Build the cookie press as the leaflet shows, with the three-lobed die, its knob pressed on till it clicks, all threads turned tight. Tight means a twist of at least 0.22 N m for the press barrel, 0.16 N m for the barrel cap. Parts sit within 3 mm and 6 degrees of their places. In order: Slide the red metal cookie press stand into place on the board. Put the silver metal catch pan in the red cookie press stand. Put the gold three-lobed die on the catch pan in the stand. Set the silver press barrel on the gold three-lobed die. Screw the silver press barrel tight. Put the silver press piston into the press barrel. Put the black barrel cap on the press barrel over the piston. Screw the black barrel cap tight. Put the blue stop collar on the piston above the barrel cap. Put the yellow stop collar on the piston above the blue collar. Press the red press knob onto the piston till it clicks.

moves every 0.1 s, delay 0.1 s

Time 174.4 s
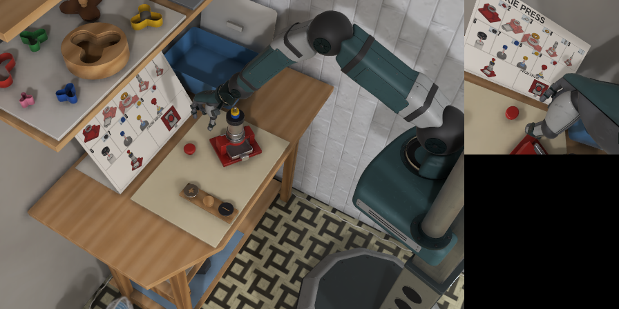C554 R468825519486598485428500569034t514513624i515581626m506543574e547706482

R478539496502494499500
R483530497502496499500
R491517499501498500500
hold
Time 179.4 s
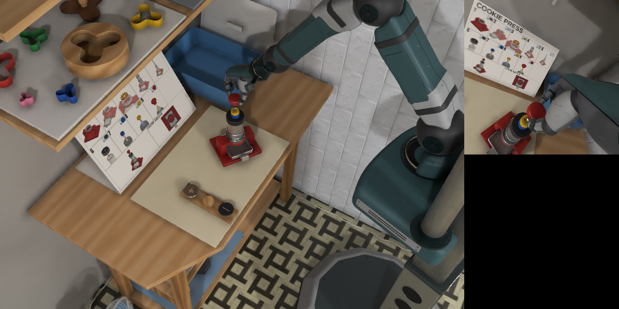C554 R497795521487599489433500575021t515521624i516569625m507544563e570675476

R501506499
R501505500
R501505500
R500506500
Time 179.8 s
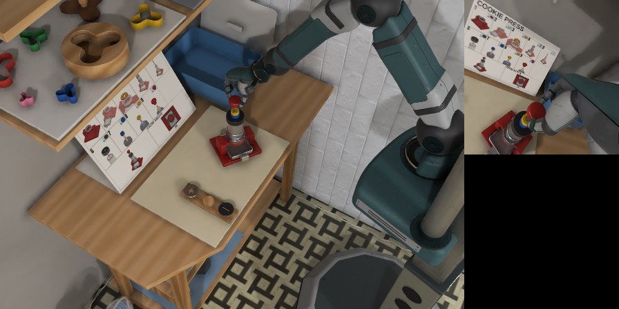C554 R497797521487599489433500575021t515521624i516569625m507544563e569676477

R500506500
R500505500
R500505500
R500506500
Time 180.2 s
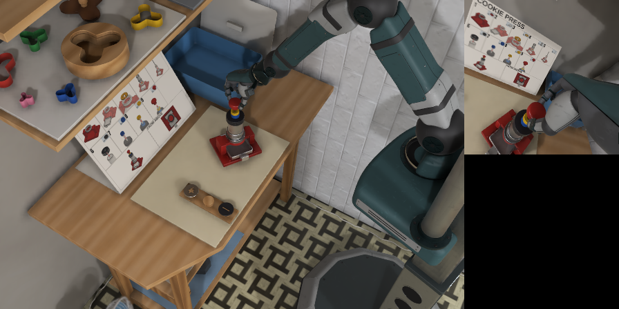C554 R497800521487599489433500575021t515521624i516569625m507544563e568678478

R500506500
hold
R500500500
hold
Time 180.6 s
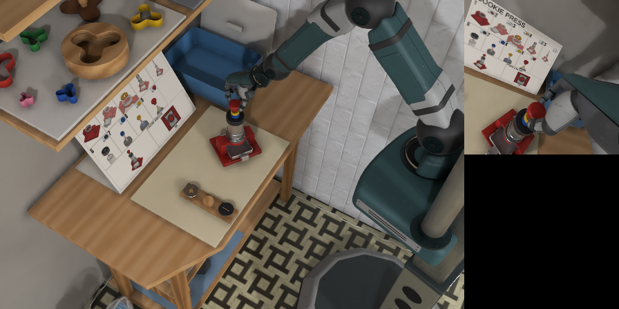C554 R497801521487599489433500575021t515521624i516569625m507544563e568678478

hold
hold
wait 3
R501501501t502524494i502478494m500500501
R501503501t504538486i505465486
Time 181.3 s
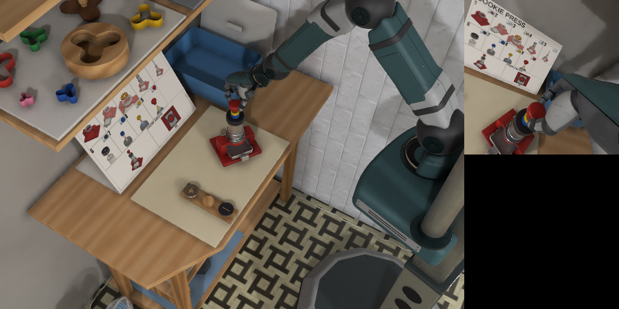C554 R497801521487599489433500575020t515522624i515569625m507544563e568678478

R500506500t505544480i507459479
R500508500t505545480i508458479m500500499
R500511500
R500514500
